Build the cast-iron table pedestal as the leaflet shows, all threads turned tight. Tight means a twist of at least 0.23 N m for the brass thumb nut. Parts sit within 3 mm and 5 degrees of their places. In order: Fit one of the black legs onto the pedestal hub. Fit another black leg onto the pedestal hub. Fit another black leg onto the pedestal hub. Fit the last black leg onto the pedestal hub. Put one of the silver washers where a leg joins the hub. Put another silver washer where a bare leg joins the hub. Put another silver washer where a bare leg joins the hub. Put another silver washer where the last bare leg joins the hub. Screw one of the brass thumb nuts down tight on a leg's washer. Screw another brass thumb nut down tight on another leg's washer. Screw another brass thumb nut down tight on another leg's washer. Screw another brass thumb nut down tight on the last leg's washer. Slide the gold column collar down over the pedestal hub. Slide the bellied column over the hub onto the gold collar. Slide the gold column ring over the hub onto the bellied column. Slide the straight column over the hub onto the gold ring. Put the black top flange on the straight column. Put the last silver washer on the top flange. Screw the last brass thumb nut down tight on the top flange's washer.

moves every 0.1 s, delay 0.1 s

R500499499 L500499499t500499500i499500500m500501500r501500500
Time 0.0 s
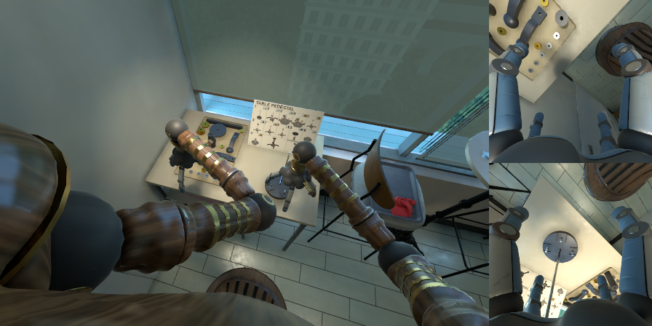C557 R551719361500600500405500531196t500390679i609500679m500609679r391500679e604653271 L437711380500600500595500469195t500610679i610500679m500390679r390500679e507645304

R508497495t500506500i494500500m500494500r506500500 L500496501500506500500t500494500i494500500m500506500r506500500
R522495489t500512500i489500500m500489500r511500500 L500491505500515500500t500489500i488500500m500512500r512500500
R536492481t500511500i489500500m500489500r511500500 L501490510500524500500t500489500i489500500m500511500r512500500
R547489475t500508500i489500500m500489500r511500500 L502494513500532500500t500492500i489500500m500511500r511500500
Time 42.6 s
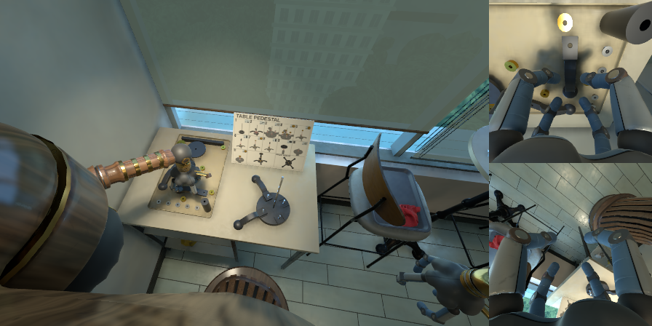C557 R637690259500600500405500531080t500450679i550500679m500550679r450500679e655571169 L426735374487599502558510419059t500539678i540500679m500460678r460500678e363626308

hold
L499500499
hold
L499501499
hold
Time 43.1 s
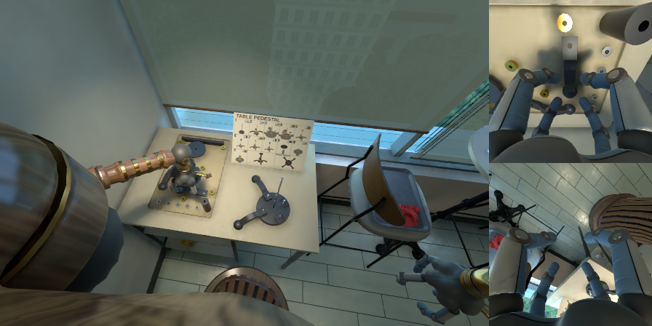C557 R637690259500600500405500531080t500450679i550500679m500550679r450500679e655571169 L426735374486599503558510419059t500539678i540500679m500460678r460500678e363626308

hold
hold
L499510500e505502505
L499522500
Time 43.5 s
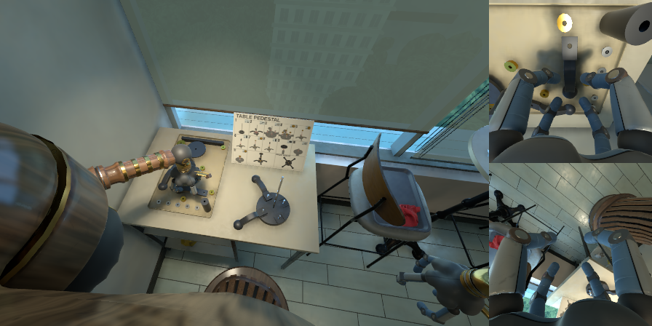C557 R637690259500600500405500531080t500450679i550500679m500550679r450500679e655571169 L426736374486599503558510419059t500539678i540500679m500460678r460500678e363626308

L499525500500500500500
L499523500
L499517500500500500500
L499511499
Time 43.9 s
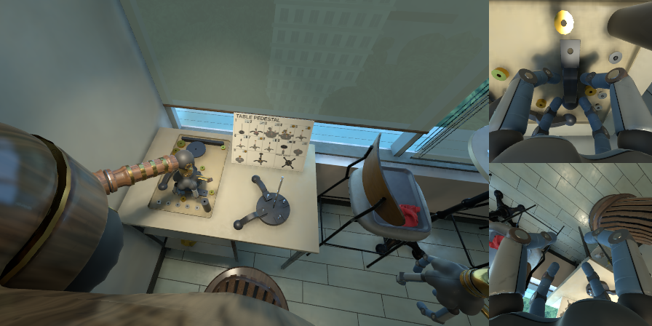C557 R637690259500600500405500531080t500450679i550500679m500550679r450500679e655571169 L426747374486599502558510419059t500539678i540500679m500460678r460500678e367630308

L499505499
hold
hold
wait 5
Lt500495500i495500500m500505500r504500500
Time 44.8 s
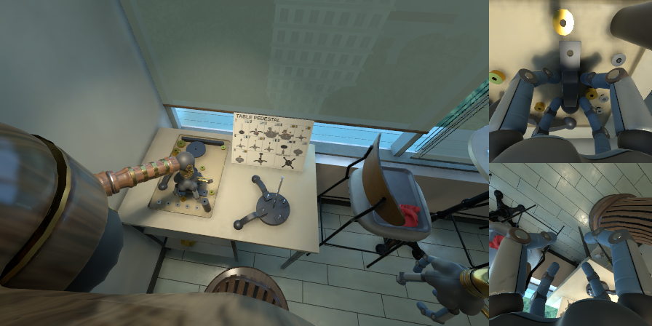C557 R637690259500600500405500531080t500450679i550500679m500550679r450500679e655571169 L426749374486599502558510419059t500539678i540500679m500460678r460500678e368632309

Lt500490500i490500500m500510500r510500500
Lt500489500i489500500m500511500r511500500
Lt500489500i488500500m500512500r511500500
Lt500501500i501500500m500499500r511500500
